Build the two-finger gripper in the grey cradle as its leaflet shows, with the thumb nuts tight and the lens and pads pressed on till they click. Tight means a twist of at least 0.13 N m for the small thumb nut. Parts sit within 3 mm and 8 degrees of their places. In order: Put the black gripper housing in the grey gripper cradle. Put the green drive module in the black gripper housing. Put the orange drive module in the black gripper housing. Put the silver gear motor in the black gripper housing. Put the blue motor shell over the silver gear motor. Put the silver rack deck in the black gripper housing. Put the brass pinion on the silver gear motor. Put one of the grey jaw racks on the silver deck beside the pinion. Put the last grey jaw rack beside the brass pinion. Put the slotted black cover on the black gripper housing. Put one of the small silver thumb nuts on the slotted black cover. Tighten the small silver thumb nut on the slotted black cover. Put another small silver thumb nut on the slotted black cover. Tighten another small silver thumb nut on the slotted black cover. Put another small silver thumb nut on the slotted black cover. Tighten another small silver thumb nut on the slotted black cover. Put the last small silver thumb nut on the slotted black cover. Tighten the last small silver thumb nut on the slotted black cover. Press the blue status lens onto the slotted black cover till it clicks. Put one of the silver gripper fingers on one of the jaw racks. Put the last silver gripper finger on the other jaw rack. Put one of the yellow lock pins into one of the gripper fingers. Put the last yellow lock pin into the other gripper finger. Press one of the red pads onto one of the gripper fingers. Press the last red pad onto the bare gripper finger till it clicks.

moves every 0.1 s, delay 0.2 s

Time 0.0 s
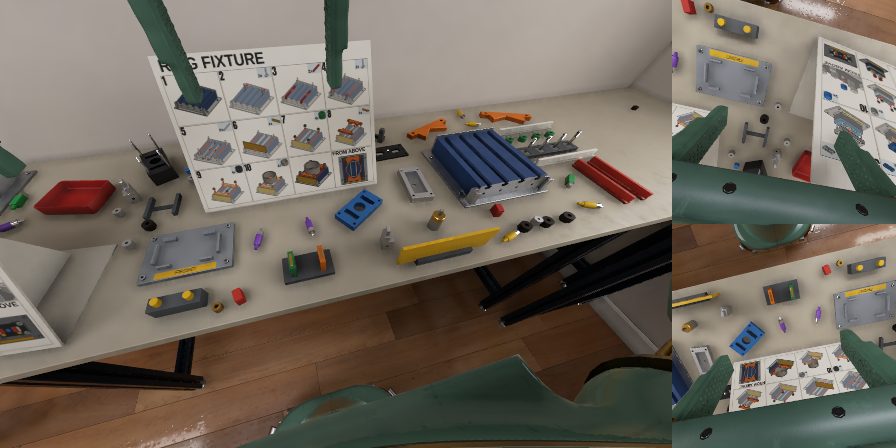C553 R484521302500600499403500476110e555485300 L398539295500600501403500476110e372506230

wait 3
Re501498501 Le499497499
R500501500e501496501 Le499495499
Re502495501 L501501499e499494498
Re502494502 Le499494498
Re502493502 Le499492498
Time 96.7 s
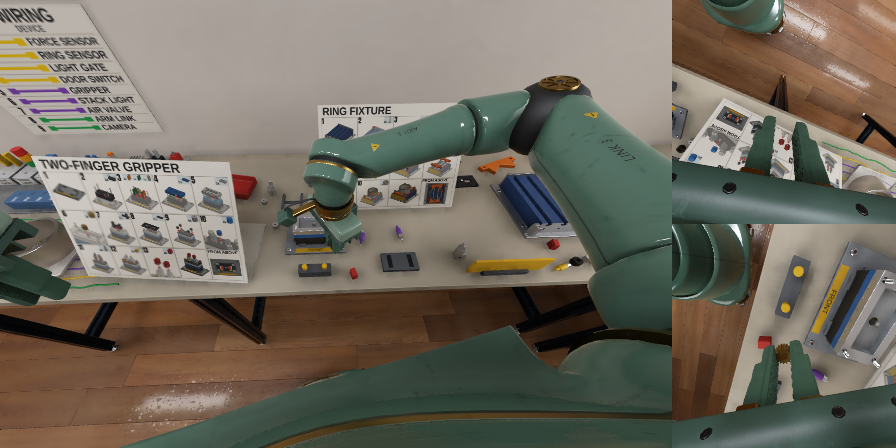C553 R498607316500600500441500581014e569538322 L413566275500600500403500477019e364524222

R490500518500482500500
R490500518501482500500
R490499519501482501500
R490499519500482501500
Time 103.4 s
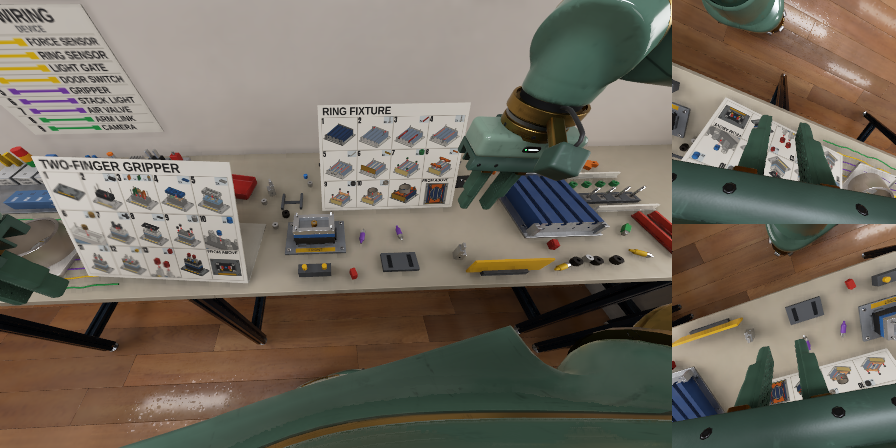C553 R555566309500600500400500506024e623520285 L413565275500600501403500478026e364524222

B502500493
B506501482
L500500501 B511502470
B516502458
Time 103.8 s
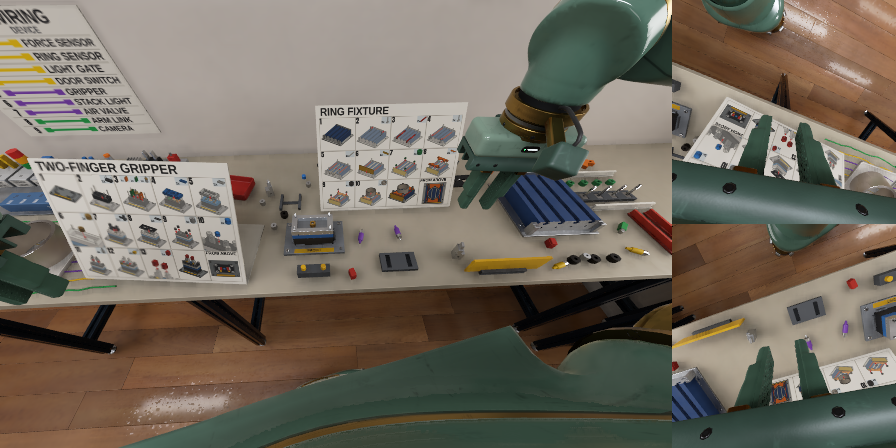C553 R555566309500600500400500506024e623520286 L413565275500600501403500478026e364524221

B519502447
B522502438
B524502432
B526502427
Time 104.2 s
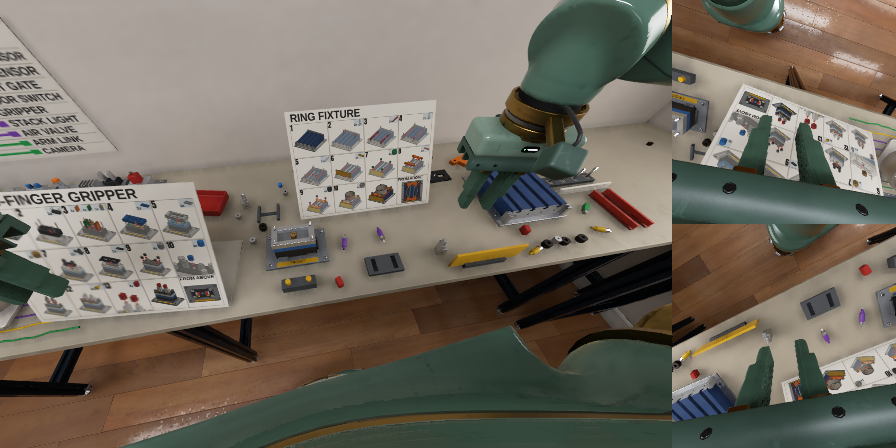C553 R555566309500600500400500506024e622520287 L413565275500600501403500478026e364524218

B527502425
B527502425
B525502428
B523502433
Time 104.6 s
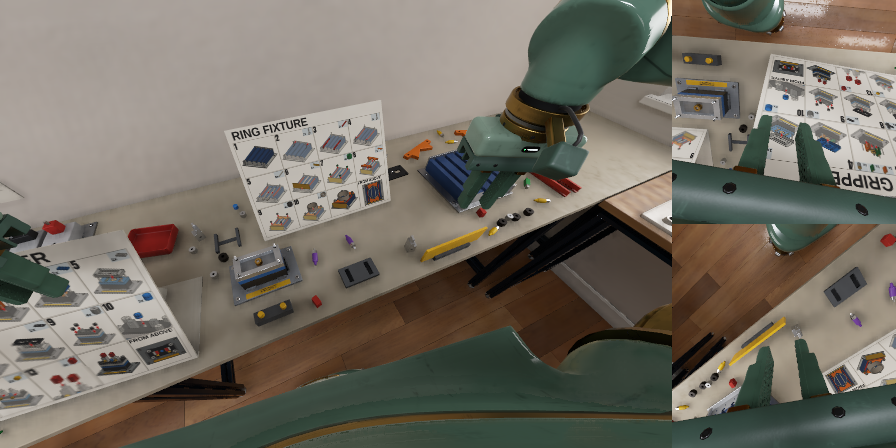C553 R555566309500600500400500506024e622520287 L413565275500600501403500478026e364524217

B521502440
B518502449
B515502460
B510502472
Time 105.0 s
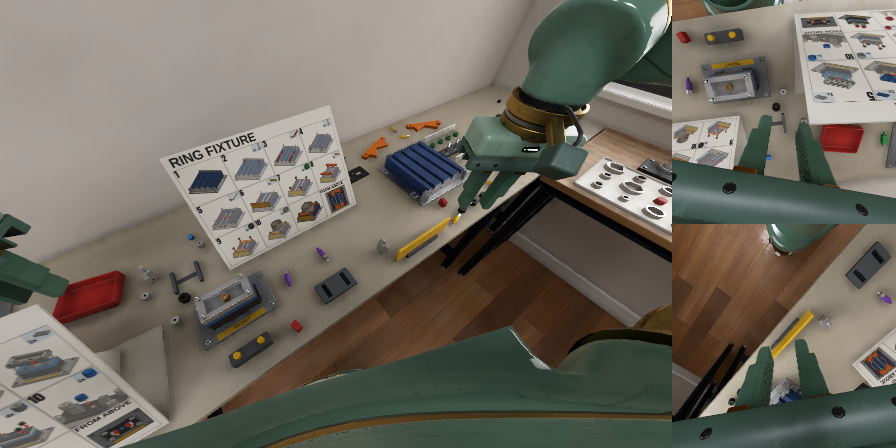C553 R555566309500600500400500506024e622520286 L413565275500600501403500478026e364523218

B505501485
hold
hold
hold
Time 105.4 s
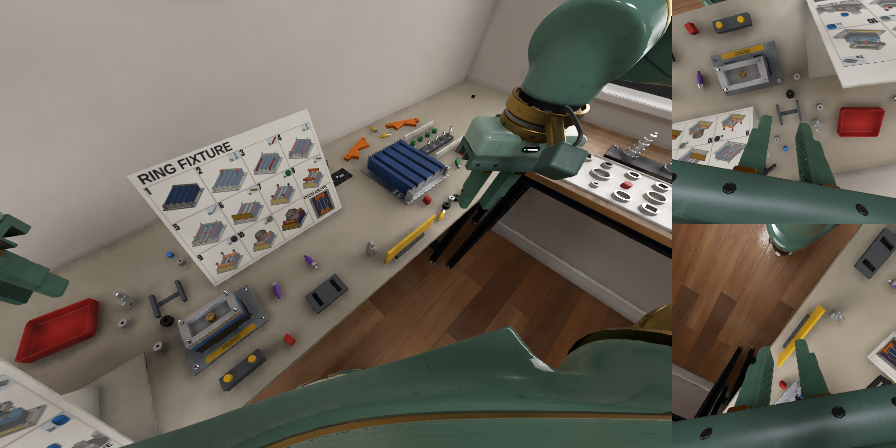C553 R555566309500600500400500506024e623520285 L413565275500600501403500478026e364523222

hold
L493507510
L485514520
L479520529
